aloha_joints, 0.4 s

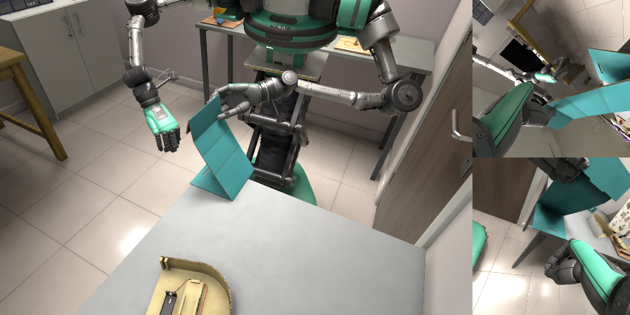R joints 75 63 -88 98 102 -46 -40, 481 -206 833, -4 -2 -100, 43 90 -4, 0, tips 15 41 125, 22 52 126, 4 59 125, -13 52 122, -27 53 109. L joints 36 40 -65 128 -13 -33 -45, 462 -45 969, 99 -16 -1, 15 96 25, 0, tips 16 -50 121, 21 -61 125, 4 -61 125, -13 -73 121, -29 -65 109. Torso joints 260. Base. Camera 1034 248 1405, -68 -29 -67, -40 92 1
[0.624, 0.703, -1.136, 2.232, -0.226, -0.583, -0.778, 0.00, 0.016, -0.050, 0.121, 0.021, -0.061, 0.125, 0.004, -0.061, 0.125, -0.013, -0.073, 0.121, -0.029, -0.065, 0.109, 1.306, 1.101, -1.534, 1.717, 1.772, -0.808, -0.691, 0.00, 0.015, 0.041, 0.125, 0.022, 0.052, 0.126, 0.004, 0.059, 0.125, -0.013, 0.052, 0.122, -0.027, 0.053, 0.109, 0.260, 0.000, 0.000, 0.000]

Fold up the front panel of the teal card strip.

[0.373, 0.893, -0.821, 2.307, -0.302, -0.289, -0.513, 0.00, 0.020, -0.070, 0.109, 0.020, -0.048, 0.120, 0.004, -0.054, 0.121, -0.012, -0.069, 0.121, -0.028, -0.064, 0.109, 1.327, 0.946, -1.523, 1.661, 1.739, -0.874, -0.684, 0.00, 0.015, 0.043, 0.124, 0.021, 0.051, 0.125, 0.004, 0.052, 0.125, -0.013, 0.051, 0.122, -0.027, 0.053, 0.109, 0.260, 0.000, 0.000, 0.000]
